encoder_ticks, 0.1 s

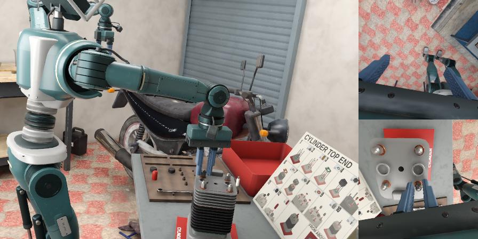R joints 65 114 -73 98 -81 82 -83, 236 -619 204, 0 0 -100, -92 39 0, 18. L joints -9 120 26 112 123 -92 32, 356 348 370, 0 0 -100, 0 -100 0, 110. Torso joints 484. Base. Camera -396 -1345 592, 57 78 -26, 82 -56 12
2785,3345,1212,3159,1127,2980,1108,18,1945,3414,2348,3322,3450,1001,2414,110,484,0,0,2048

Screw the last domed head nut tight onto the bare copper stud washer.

2781,3346,1214,3160,1129,2978,1147,0,1945,3413,2347,3323,3450,1001,2414,110,484,0,0,2048
